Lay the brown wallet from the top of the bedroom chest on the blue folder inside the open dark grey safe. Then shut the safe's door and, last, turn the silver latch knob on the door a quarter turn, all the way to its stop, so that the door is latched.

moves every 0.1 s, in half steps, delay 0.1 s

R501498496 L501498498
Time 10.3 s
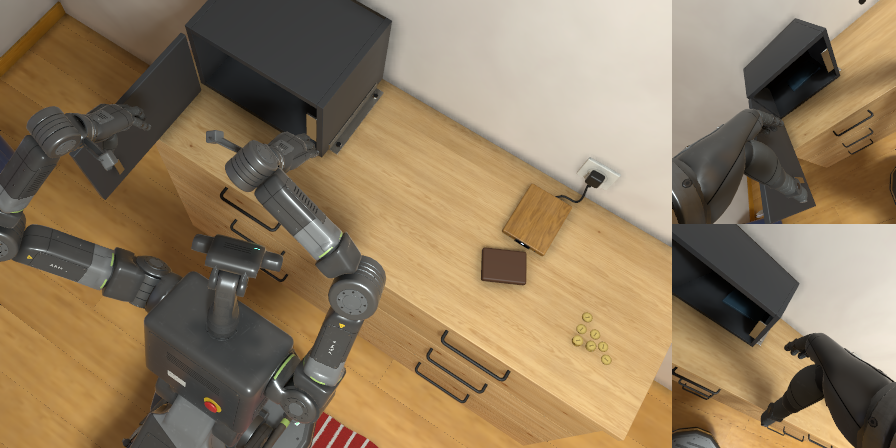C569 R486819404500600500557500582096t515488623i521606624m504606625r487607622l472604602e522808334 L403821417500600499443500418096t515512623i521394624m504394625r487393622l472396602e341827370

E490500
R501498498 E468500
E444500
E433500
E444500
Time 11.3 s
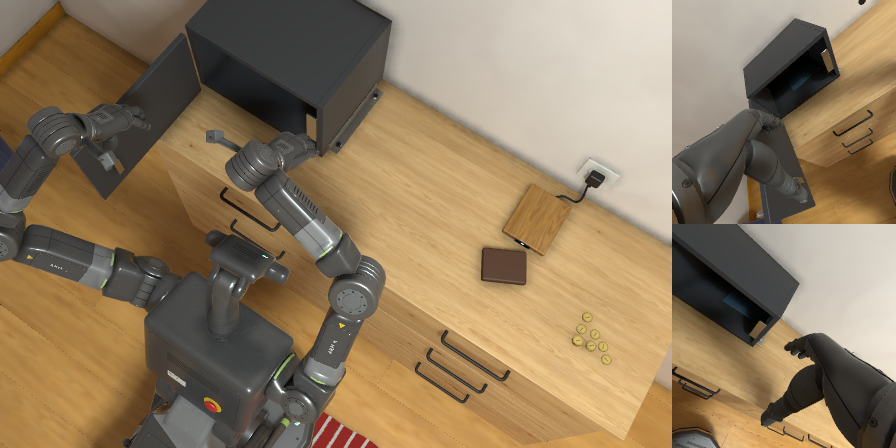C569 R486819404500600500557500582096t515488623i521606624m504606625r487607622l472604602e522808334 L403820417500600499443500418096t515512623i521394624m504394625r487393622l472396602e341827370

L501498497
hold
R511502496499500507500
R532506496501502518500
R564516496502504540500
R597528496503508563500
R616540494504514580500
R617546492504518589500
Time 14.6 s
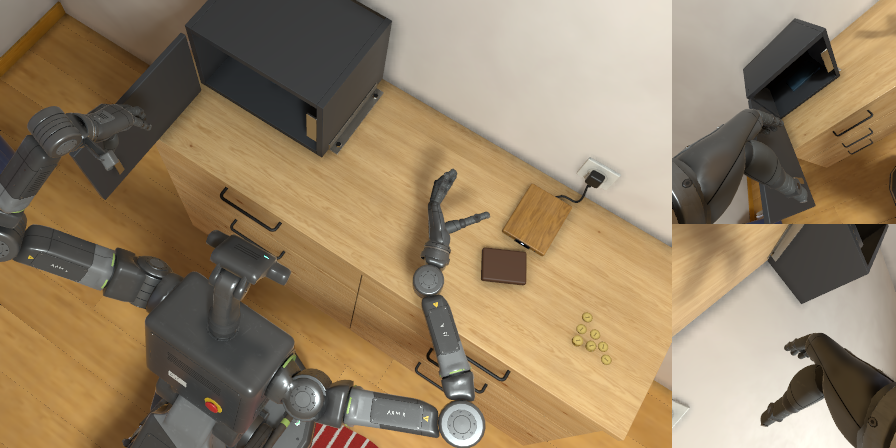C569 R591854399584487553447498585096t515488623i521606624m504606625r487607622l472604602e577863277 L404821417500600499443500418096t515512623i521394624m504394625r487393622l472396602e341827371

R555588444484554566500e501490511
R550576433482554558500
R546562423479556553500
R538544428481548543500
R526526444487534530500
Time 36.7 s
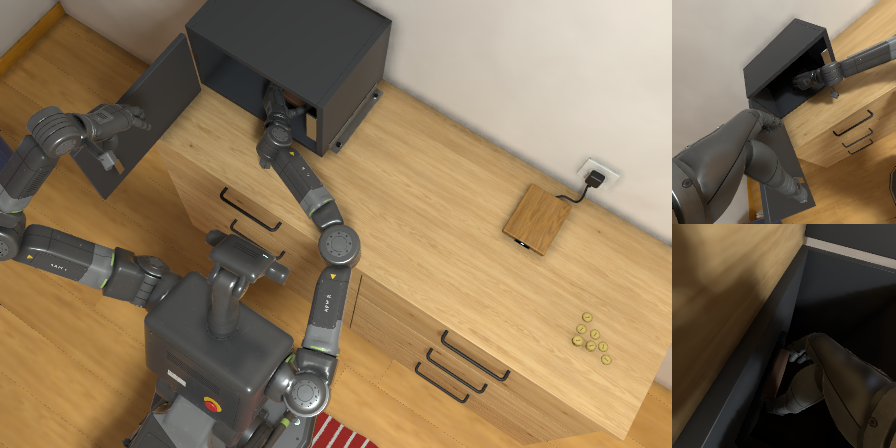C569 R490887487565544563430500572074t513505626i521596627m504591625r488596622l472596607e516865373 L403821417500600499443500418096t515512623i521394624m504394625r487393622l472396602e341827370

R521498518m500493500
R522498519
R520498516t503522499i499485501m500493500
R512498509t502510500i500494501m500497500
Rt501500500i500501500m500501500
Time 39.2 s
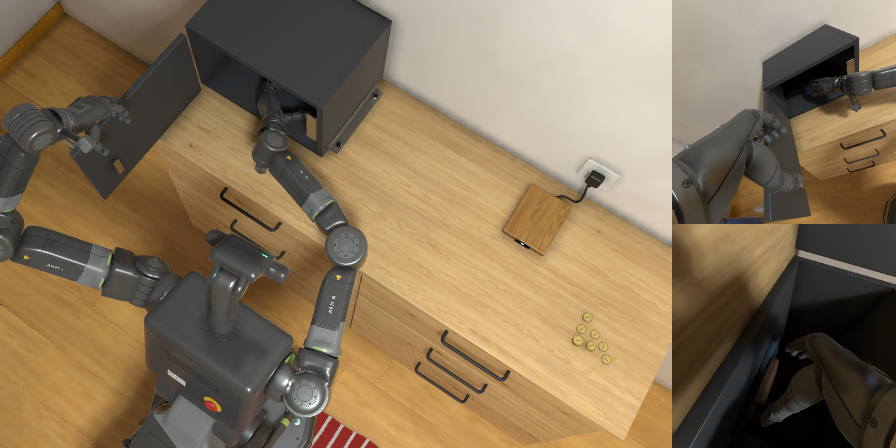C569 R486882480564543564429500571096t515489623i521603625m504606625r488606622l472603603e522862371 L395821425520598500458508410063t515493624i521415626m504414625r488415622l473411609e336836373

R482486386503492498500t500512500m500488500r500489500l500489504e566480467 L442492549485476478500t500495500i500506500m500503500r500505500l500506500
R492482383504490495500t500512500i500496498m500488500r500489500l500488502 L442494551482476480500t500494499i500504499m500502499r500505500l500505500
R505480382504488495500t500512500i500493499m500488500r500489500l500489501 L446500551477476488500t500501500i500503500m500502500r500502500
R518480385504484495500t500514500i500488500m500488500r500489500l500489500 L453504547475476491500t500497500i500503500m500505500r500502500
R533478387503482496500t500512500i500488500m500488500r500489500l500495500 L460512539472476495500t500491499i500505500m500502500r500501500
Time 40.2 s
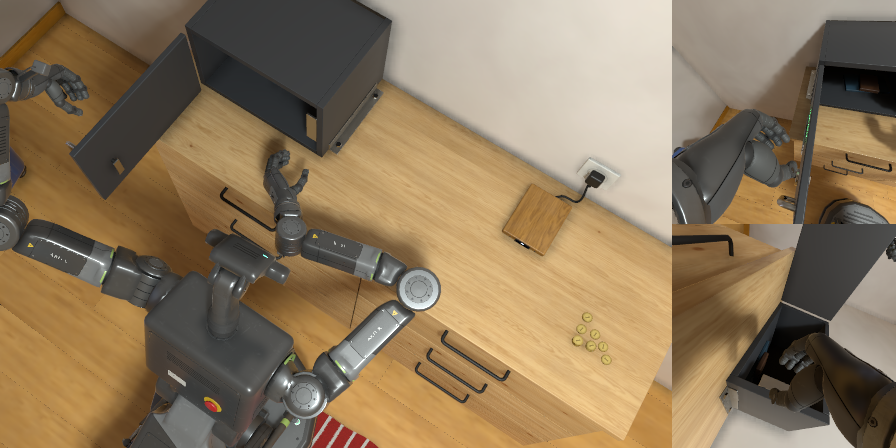C569 R491873427549533581414500552040t515519624i521574625m504574625r488575622l472575609e560854343 L373827446546586480500478403032t515476624i521430625m504428625r488427622l472425609e337836379

R536486429503490496500t500501500i500499500m500499500 L481552515477472492500e489522501
R525492451503494496500 L483554514479470491500e490516490
R513496474501496497500 L485554511480470488500e489512481
R506498490 L486550508484474488500e488516484
L490536506488480491500
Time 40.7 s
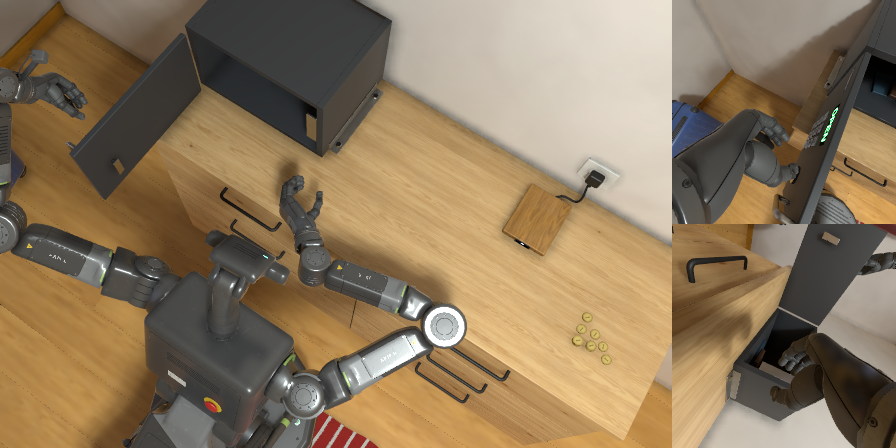C569 R499871412543529586410502544035t515522624i521572625m504572625r488573622l472575609e570855326 L369840450559578477521458412036t515479625i521428625m504428625r488427622l472425609e335841378

L493524504493486495500
L497510499
hold
L501496497500500500500
hold
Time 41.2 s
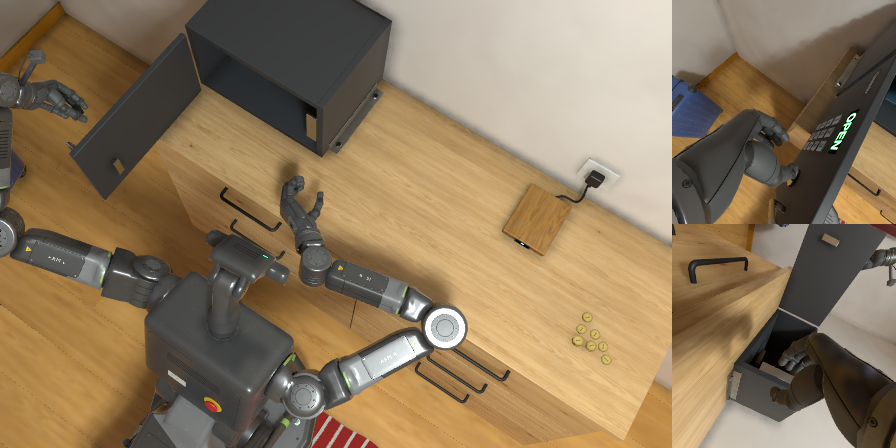C569 R499870412543529586410502544036t515521624i521572625m504572625r488573622l472575609e570854326 L368846451564573479528452417036t515479625i521428625m504428625r488427622l472425609e333843376

L501498497
L508500491
L521506481
L534510471
L543512467499498498500
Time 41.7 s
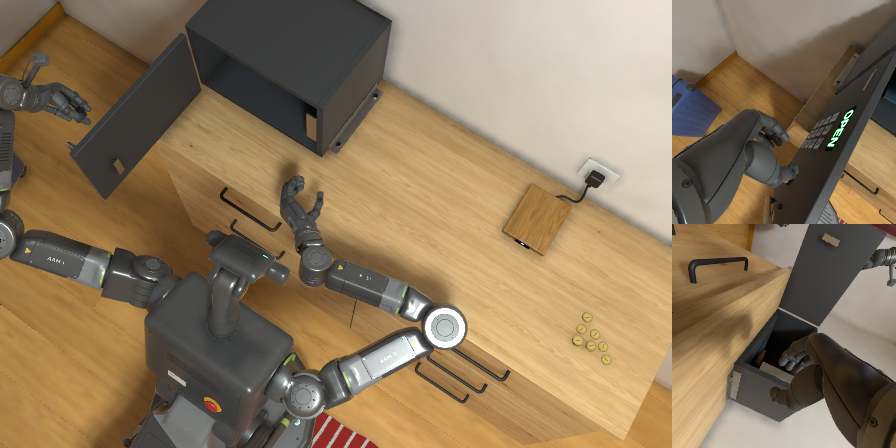C569 R499871412543529586410502544036t515521624i521572625m504572625r488573622l472575609e570854326 L370847449565573479528452417036t515479625i521428625m504428625r488427622l472425609e333844376

L548510464495496496500
L553504459493492492500
L565502452491490489500
L584498446488484484500t500502500
L596498446487482482500e500488472
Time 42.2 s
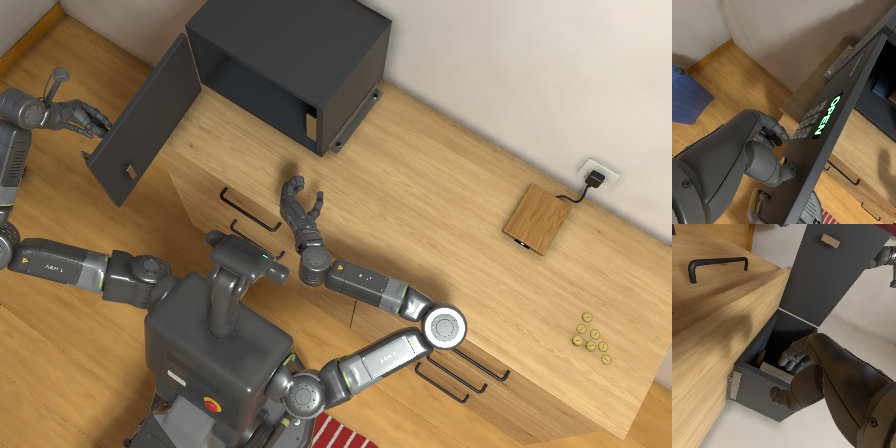C569 R499871412543529586410502544036t515521624i521572625m504572625r488573622l472575609e570854326 L384849440570568479530446421034t515477624i521428625m504428625r488427622l472425609e331846370

L607500449486482480500e504480479
L612500458485482481500
L616500469484480479500
L617500480484480479500
L619500488485480478500
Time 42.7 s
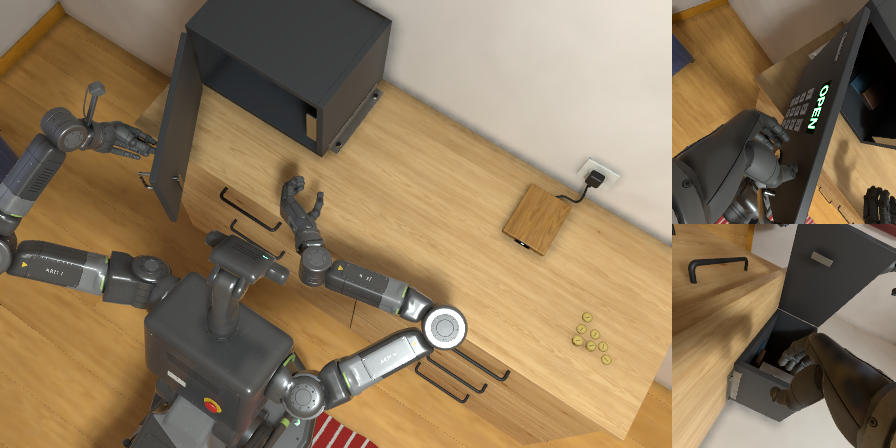C569 R499870412543529586410502544036t515521624i521572625m504572625r488573622l472575609e570854326 L412849430583554485532432434035t515478624i521428625m504428625r488427622l472425609e332840366

L620500497485482478500
L619500507486482480500e536458551
L615500518486480480500e544456558
L614500527485480478500e550458564
L608500533485480478500e556458563
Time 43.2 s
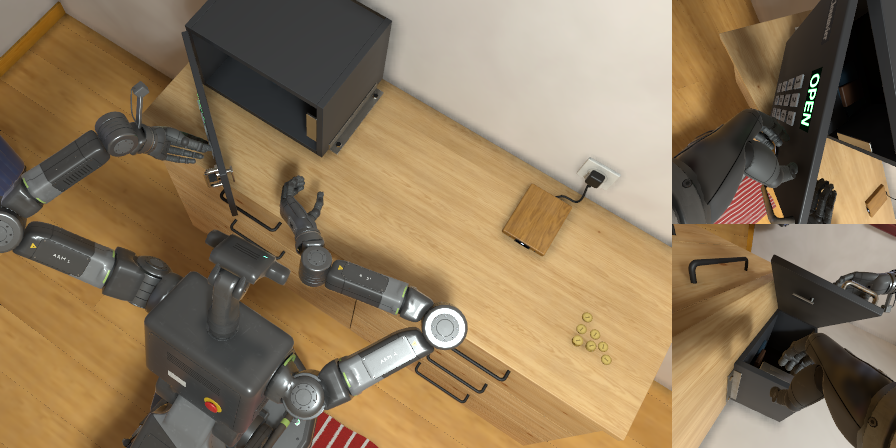C569 R499871412543529586410502544036t515521624i521572625m504572625r488573622l472575609e570854326 L441849432592537494529419449036t515479624i521428625m504428625r488427622l472425609e340829375

L600498540486482480500e558464566
L592498545486482480500e559470563
L585498549488482479500e561470555
L574498550489482481500e558476550
L564496549491484484500e551488549
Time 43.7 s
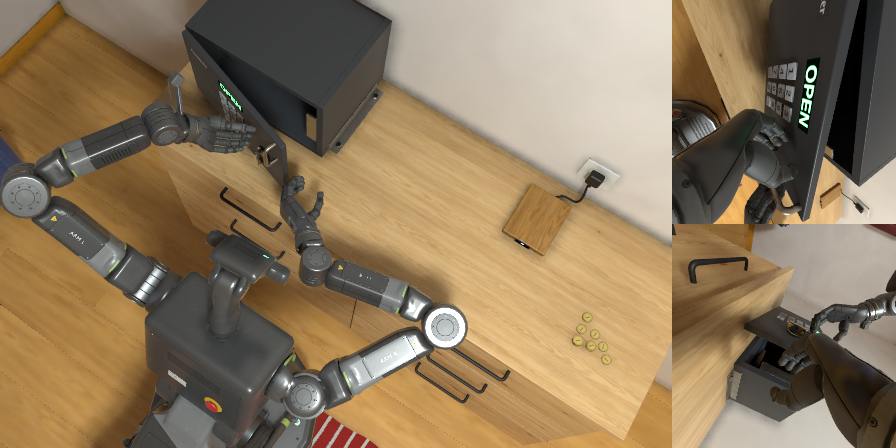C569 R499870412543529586410502544036t515521624i521572625m504572625r488573622l472575609e570854326 L465849443598521505522409464036t515479624i521428625m504428625r488427622l472425609e355820390

L553498546490488487500
L543500540493490488500
L535498533494492490500
L526496526496492493500
L519496521497494495500
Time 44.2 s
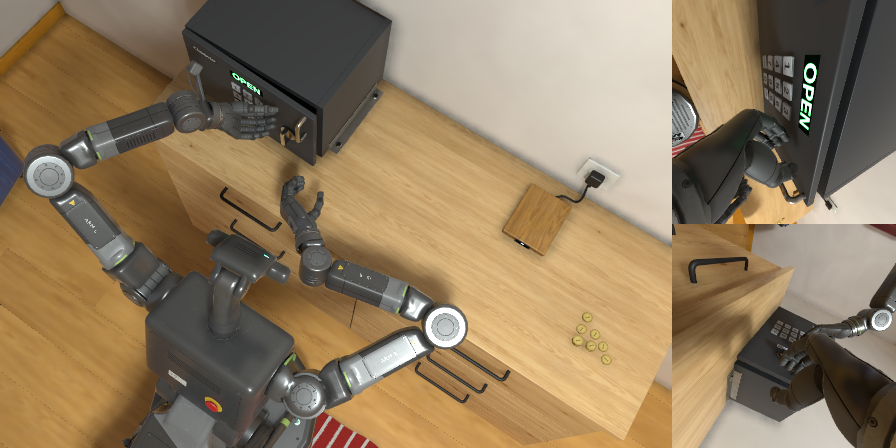C569 R499871412543529586410502544036t515521624i521572625m504572625r488573622l472575609e570854326 L477849454598512513515405473036t515479624i521428625m504428625r488427622l472425609e366817400

L516498516498496497500
L510498510e509506516
hold
Li501498501
Li502498501
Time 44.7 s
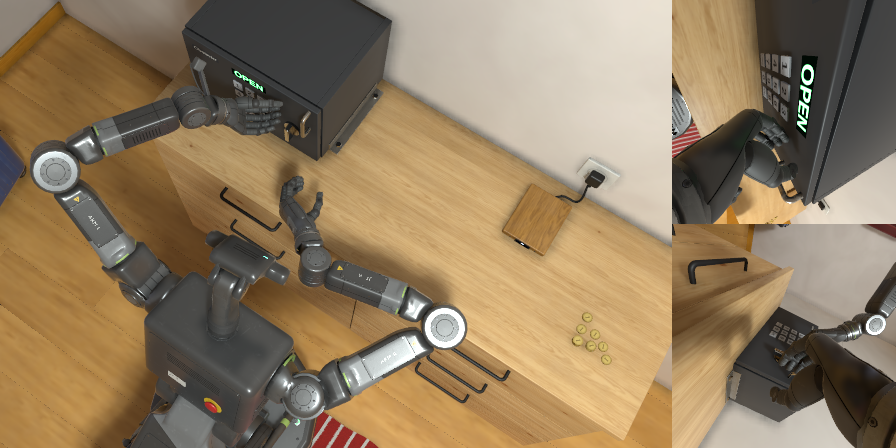C569 R499870411543529586410502544036t515521624i521572625m504572625r488573622l472575609e570854326 L479849457598511515515404475035t515479624i520429625m504428625r488427622l472425609e369817403

Li502497501
R500498500 L503496501
R494500510501500497500 L496496493i502496501
R488502523504502495500 L481494483i503496501
R474504544508502491500 L453486474
R461504561510502485500 L423476470i500500499
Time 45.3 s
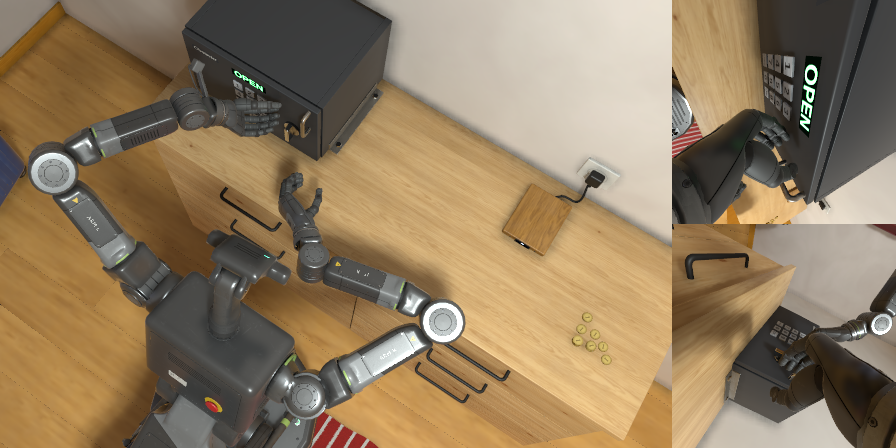C569 R498871415544527586411503545036t515521624i521572625m504572625r488573622l472575609e569854329 L477849455598511515515404475037t515479624i522426626m504428625r488427622l472425609e367818402

R448506575513502481500 L403468479i498502499
R446508583513502481500e438506585 L393464494
R450512586513502481500e438506577 L389462503500500500500
R458510584511502482500t500503500i500498500m500497500r500496500l500497500e439508567 L388458506
R472506573511500487500m500499500l500496500e451510548 L394458503
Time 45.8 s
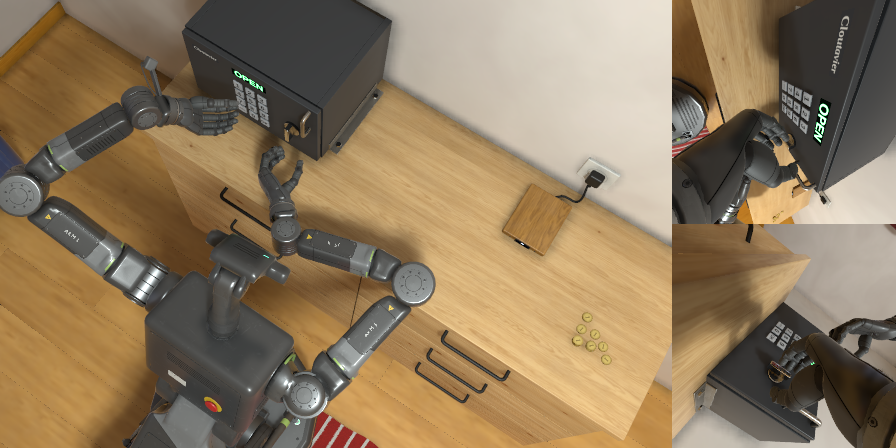C569 R486873435549511587413512547035t515521624i521572625m504572625r488573622l472575609e556856349 L452841453598510516514404475036t515479624i521428625m504428625r488427622l472425609e349830395

R490504563508500491500t501511498i500494499m500497499r500495500l500495500 L401462503
R507500549t500504500i500496500m500496500 L425470501
R515500535t500505499i500497500m500498500 L450480501
R516498521t501514496i500493498m500495499 L475488500
R512498509t500501500i500499500m500499500
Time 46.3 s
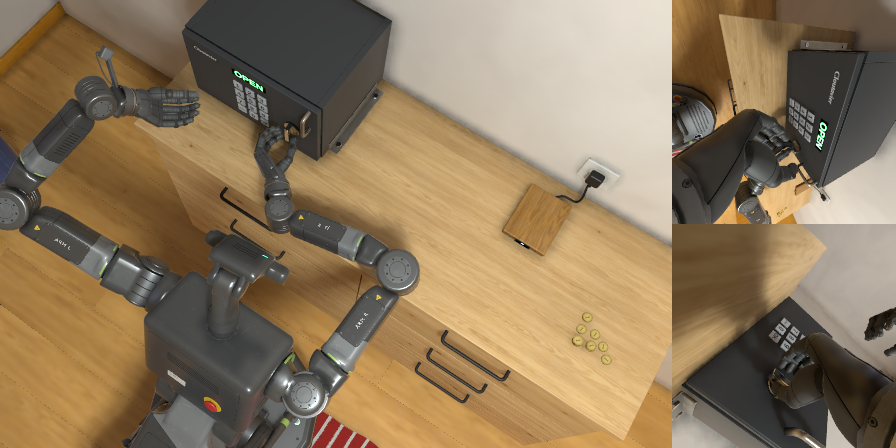C569 R485874449550504587414515548022t515530623i520566625m504567625r488567622l472570609e548858356 L433834454598510515514404475036t515479624i521428625m504428625r488427622l472425609e340841392

Rt500505499i500497500m500497500
R502496499t499490503i501503502m499501501
Rt499493502
Rt500500501i500497500m500495500r500494500l500495500
R501498497t500505500i500494500m500495500
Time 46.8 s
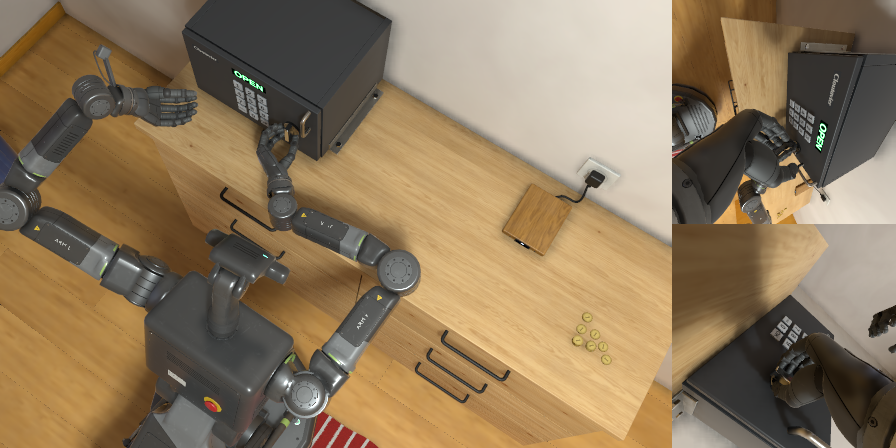C569 R486874450549505587414515548022t515529624i521565626m504566625r488567622l472569609e549858356 L432834454598510515514404475036t515479624i521428625m504428625r488427622l472425609e339842391

Ri500494500m500494500r500494499l501495500
Rt500504500i500494500m500495500r500494499l501495500
Rt500504500i500499499m500495500r500494500l500495500
Rt500499500m500494500l500495500
Rt500505498i500494498m500498499r500494500l500493500
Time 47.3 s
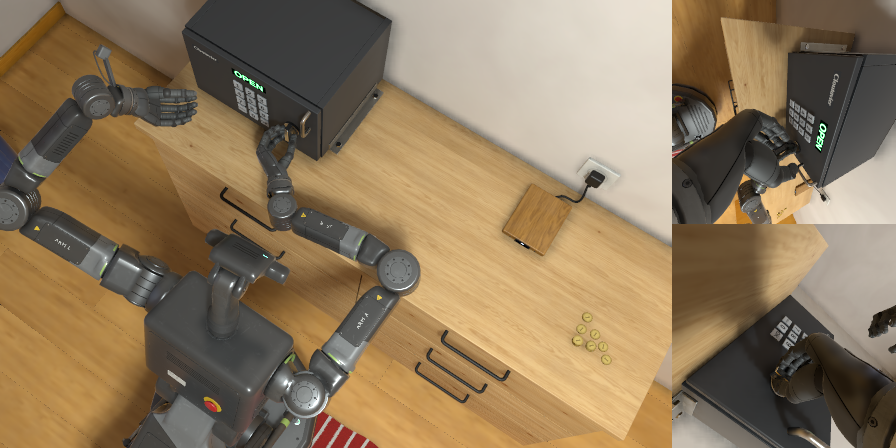C569 R485874450549505587414515548009t515534625i521560626m504557626r488556622l472560609e549858356 L432834454598510515514404475036t515479624i521428625m504428625r488427622l472425609e339842391

Rt501516494i499487497m501496497l500494500
Rt503527489i499483495m501494496r500496498
Rt503529487i499482493m501492496r501495498
R503496496495500491500l500499500
R504496495487498477500m500492496r501495498
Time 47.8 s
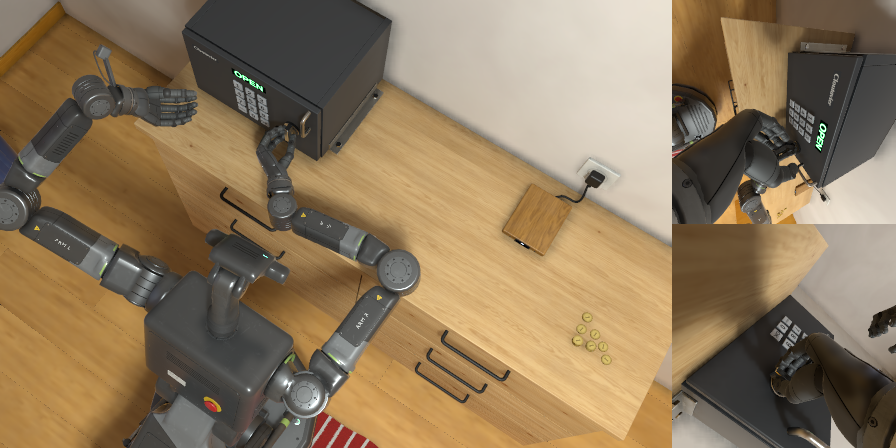C569 R485874450549505587414515548006t516536624i523558626m505557625r487554622l472554609e549858356 L432834454598510515514404475036t515479624i521428625m504428625r488427622l472425609e339842391

R504498495481498467500
R506496494479498463500
R506496494479498463500
R505496497479498463500
R505496497479498463500e458436494
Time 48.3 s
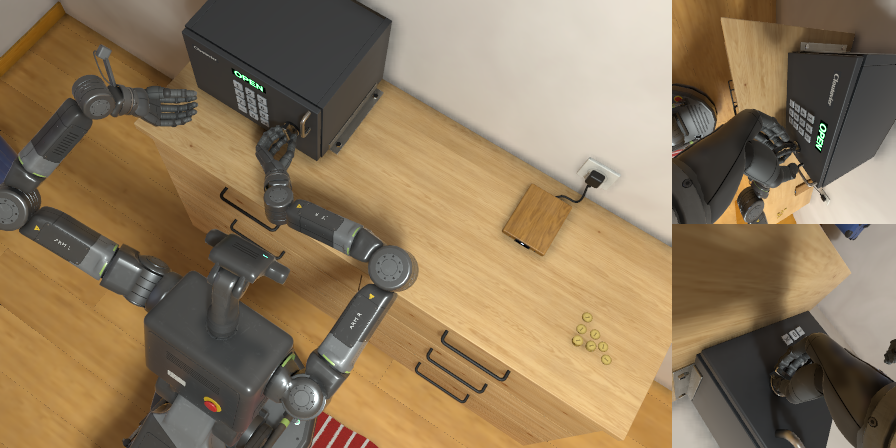C569 R486873450549505587422546542006t516536624i523558626m504557625r488554622l472553609e544845355 L432834454598510515514404475036t515479624i521428625m504428625r488427622l472425609e339842391

R505494497478498462500
R505494497480498461500
R505494497481498462500
R505494497479498463500
R505492497479498463500e466486510
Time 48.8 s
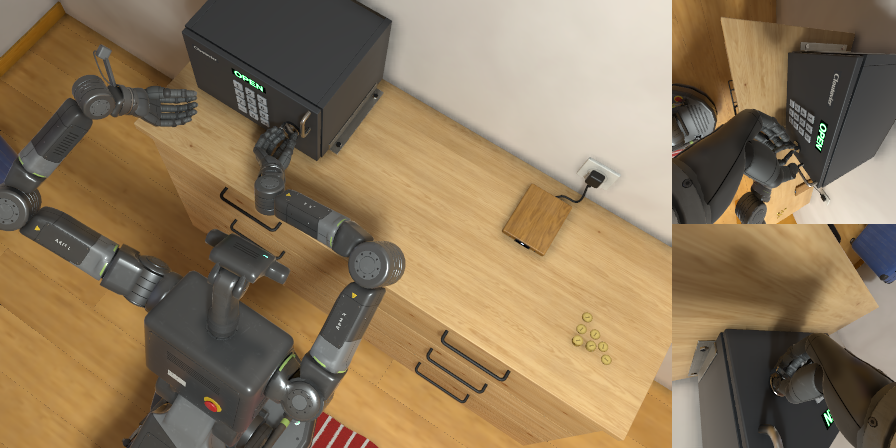C569 R487873449549504587441575530006t516536624i523558626m504556625r488554622l472553609e534831353 L432834454598510515514404475036t515479624i521428625m504428625r488427622l472425609e339842391

R505492497478498462500t502527488i497481492r501494497e474506519
R505492497481498462500e482522526 L501498497
R503492498481498462500e482528529
R503492498480498461500e480530530
R503492498480498461500e479536532
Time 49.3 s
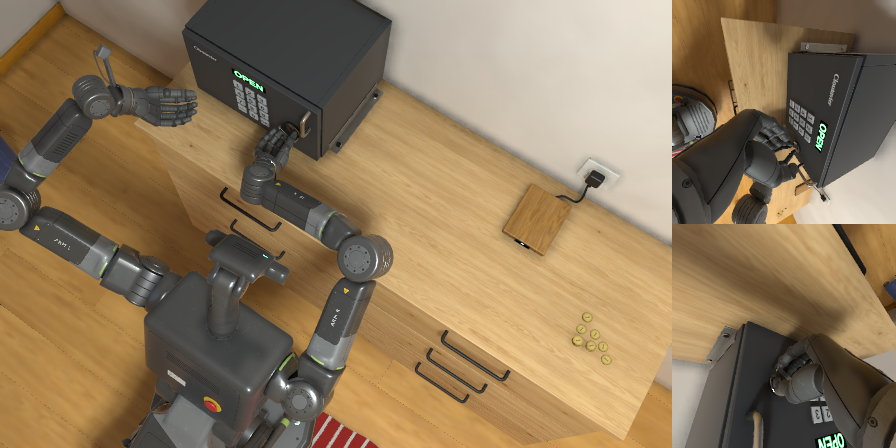C569 R487872449549505587468594513006t517536624i523558626m504556625r488554622l472553609e528832357 L432834454598510515514404475036t515479624i521428625m504428625r488427622l472425609e339842391

R503490498481498462500e476536532
R503490498481498462500e475532528
R503490501481498462500e465520524
R503490501481498462500e459510521
R503490501481498462500e462514519
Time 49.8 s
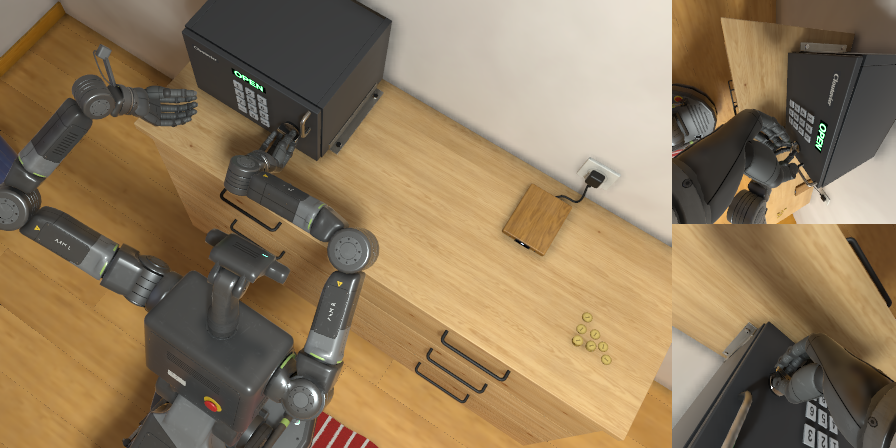C569 R488871449549505587500600495006t517536624i523558626m504556625r488554622l472553609e523839363 L432834454598510515514404475036t515479624i521428625m504428625r488427622l472425609e339842391

R503490501481498462500e459508516
R501490502482498464500e460510515
R500490500489498476500t500527488m500493497r500496498e476512511
Rt498526489i496478491e495524512
R503492501501500497500e503532514
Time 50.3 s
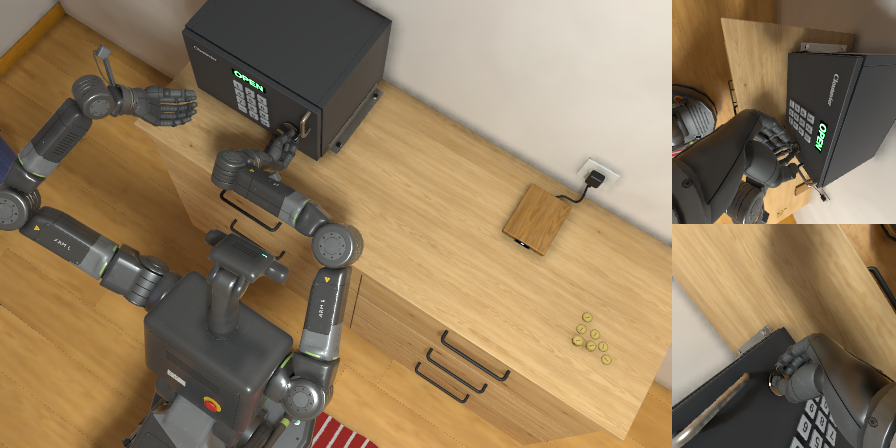C569 R488871449549505587525595480006t519538624i523561627m504556625r488551620l472553609e515841367 L432834454598510515514404475036t515479624i521428625m504428625r488427622l472425609e339842391

R502492499501500497500e501530511
R500494500498500492500
R500494500498500492500t498524489m501492496
R502494499499500494500
Rt496523489
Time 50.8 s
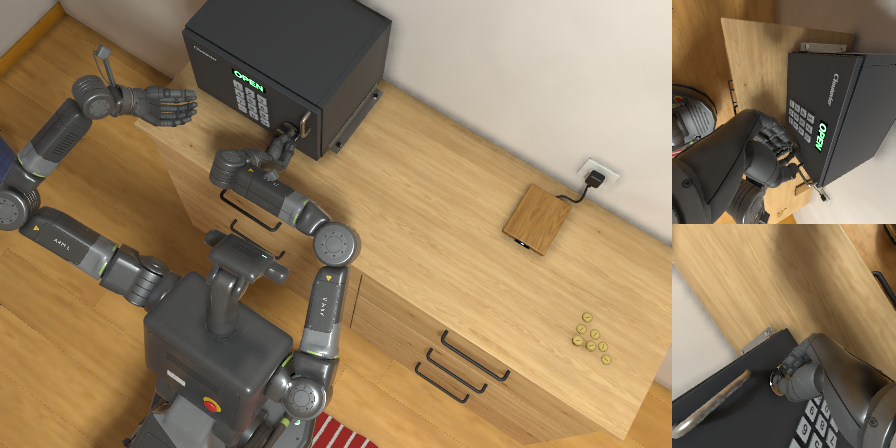C569 R488870449550505587530593478004t518539623i515560626m503556625r488551620l472553609e514846369 L432834454598510515514404475036t515479624i521428625m504428625r488427622l472425609e339841391

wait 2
Rt495523489i504477490r501499500
hold
L502494495
hold
Rt494523489i504476490r500498499
hold
Rt493523489i502478491
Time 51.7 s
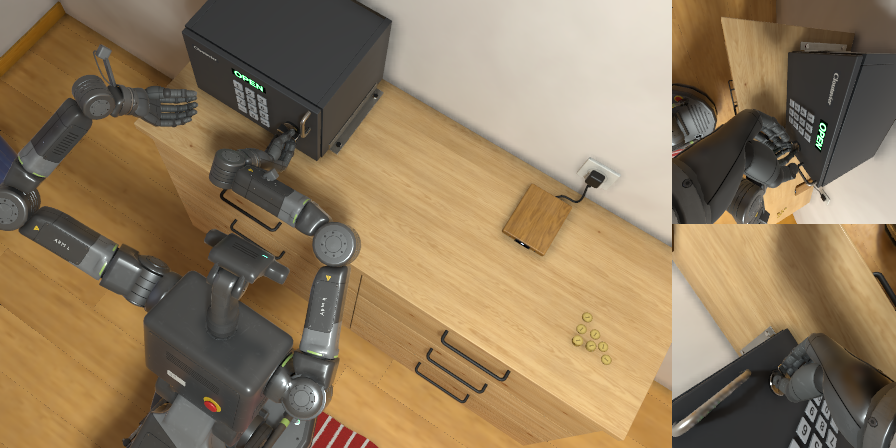C569 R488870449549505587530593477005t518539623i518561626m503556625r488551621l472553609e514846369 L432834454598510515514404475036t515479624i521428625m504428625r488427622l472425609e339841391

R503492498t491523489i498479492r500499500
R500498496500500500500
hold
R501498497
Rt490523489i497477491m501493497
R501498497500500500500
Ri497476490
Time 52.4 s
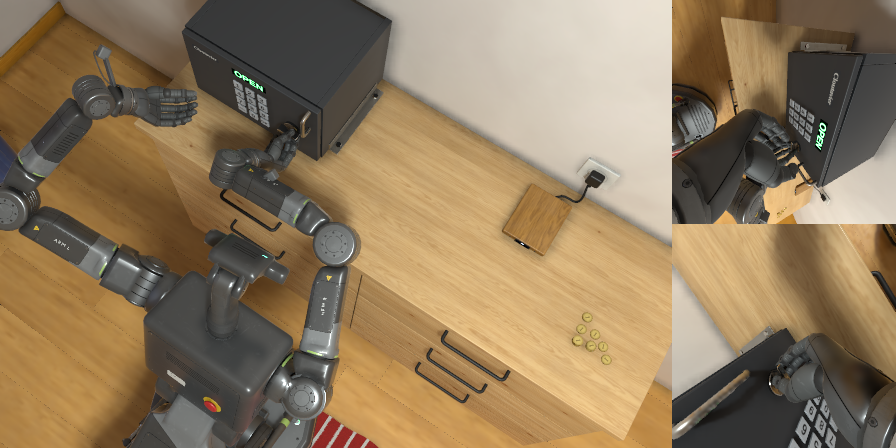C569 R487870449549506587529593478005t518538624i522562627m504556625r488551621l472553609e514846369 L432834454598510515514404475036t515479624i521428625m504428625r488427622l472425609e339841391

hold
hold
Rt492524489i502476490
hold
R497498499t496517494i500482494m500495498
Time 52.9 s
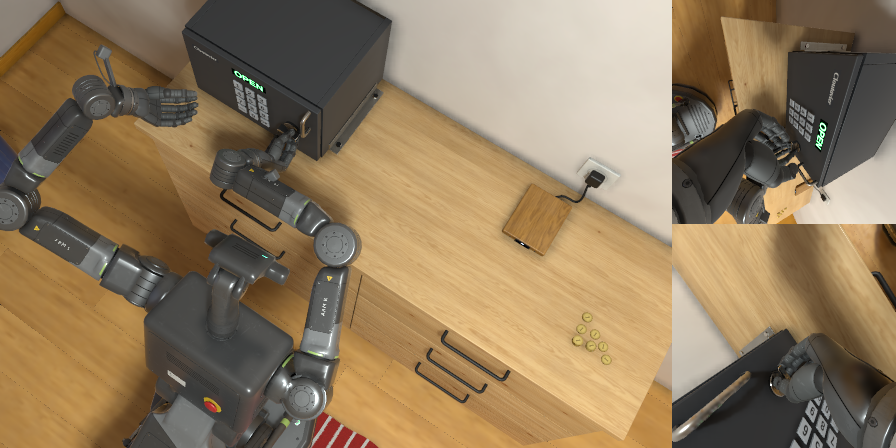C569 R488871449549506587529593478006t517537624i522561627m504556625r488551621l472553609e515846369 L432834454598510515514404475036t515479624i521428625m504428625r488427622l472425609e339841391

R501492497501500497500t496506498i495493498m500499500r500501500
R503490498t497500499i494500499m500502500l500501500
Rt498499500i498501500m500502500r500502500l500502500
R500494500501500497500t499498500i499501500m500502500r500502500l500503500
Rt499497500i499501499m500502500r500503500l500503500
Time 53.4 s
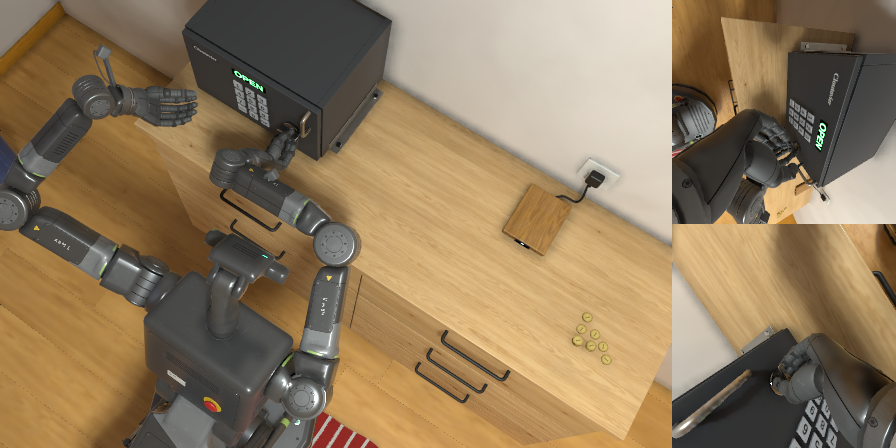C569 R488870449549505587529593478010t516536624i518564627m504559626r488553621l472554609e514846369 L432834454598510515514404475036t515479624i521428625m504428625r488427622l472425609e339841391

Rt499493500i499504499m500506500r500509500l500508500
Rt499486500i501510498m500512499r500516500l499513500
Rt499482500i501512498m500509499l500515500
Rt500489500i503507499m500509500r500510500
Rt500496500i502501500r500507500l501509500
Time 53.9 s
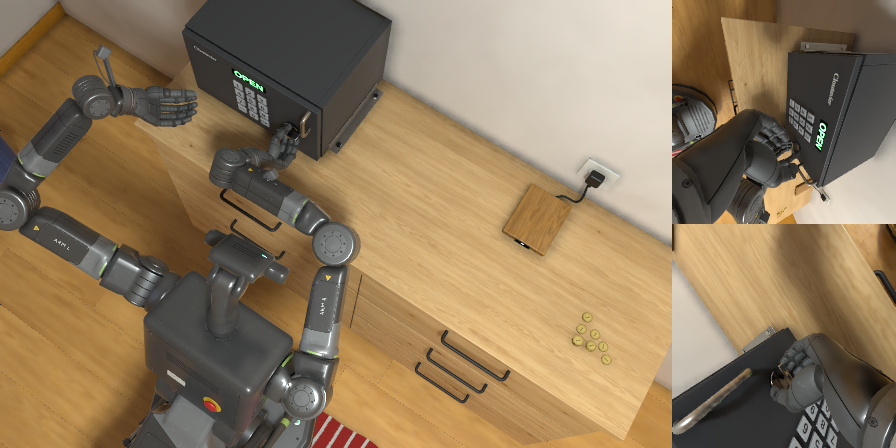C569 R488870449550504587530593478038t515520624i518575625m504570625r488569621l472570609e514846369 L432834454598510515514404475036t515479624i521428625m504428625r488427622l472425609e339841391

Ri502499501
Ri501499501
hold
R499496494
R496496489
R491496480
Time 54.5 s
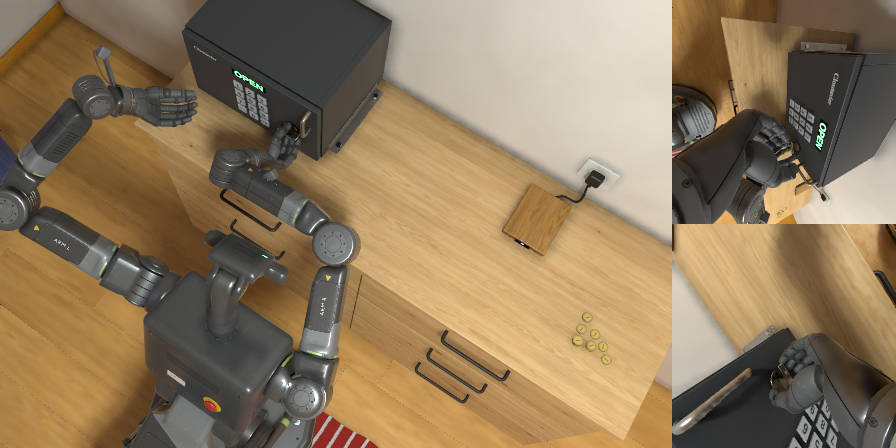C569 R488870449550505587530593478041t515519624i521575626m504574625r488575621l472577609e514846369 L432834454598510515514404475036t515479624i521428625m504428625r488427622l472425609e339841391

R487496464e503484494
R488498447501498502500e509466483
R504496429e529460474
R524500416499498503500e545456466
R544500407499500503500e563464460
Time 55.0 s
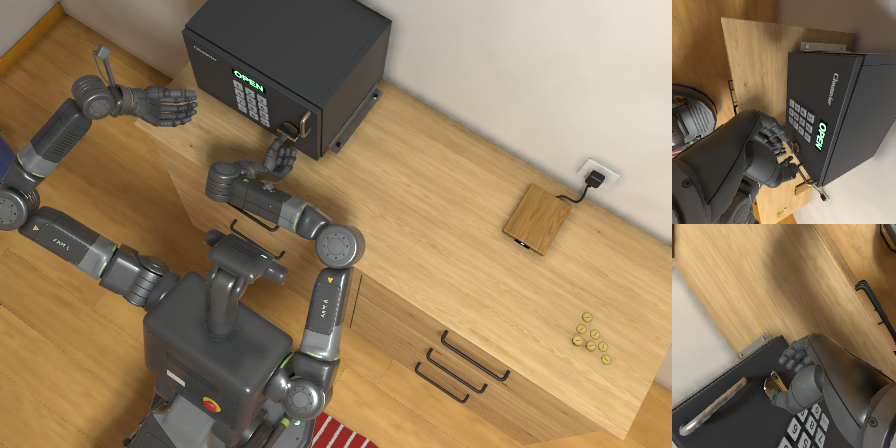C569 R485870439548504587530593479041t515519624i521575626m504574625r488575621l472577609e517840366 L432834454598510515514404475036t515479624i521428625m504428625r488427622l472425609e339841391

R553500403e567456448
R554502405e558454444
R552502413e545446438
R539502434498502501500e533462452
R527500457e522480469
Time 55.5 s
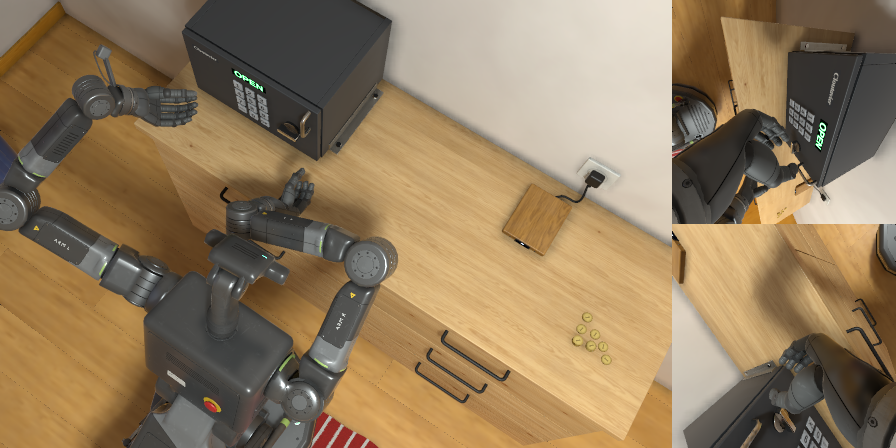C569 R497870417548505588529593479041t515519624i521575626m504574625r488575621l472577609e532829353 L432834454598510515514404475036t515479624i521428625m504428625r488427622l472425609e339841391

R513498479
hold
hold
hold
hold
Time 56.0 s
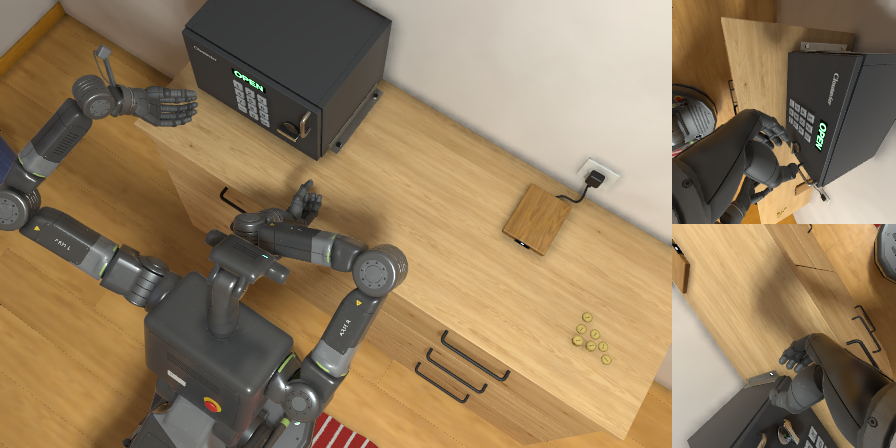C569 R501871412548506587529593478041t515519624i521575626m504574625r488575621l472577609e535826348 L432834454598510515514404475036t515479624i521428625m504428625r488427622l472425609e339841391

hold
hold
hold
hold
hold
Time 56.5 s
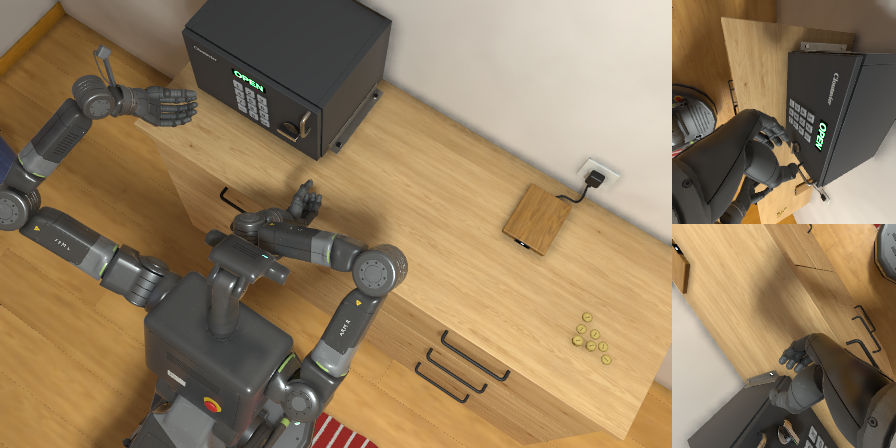C569 R501871412549506587529593478041t515519624i521575626m504574625r488575621l472577609e535826348 L432834454598510515514404475036t515479624i521428625m504428625r488427622l472425609e339841391

done
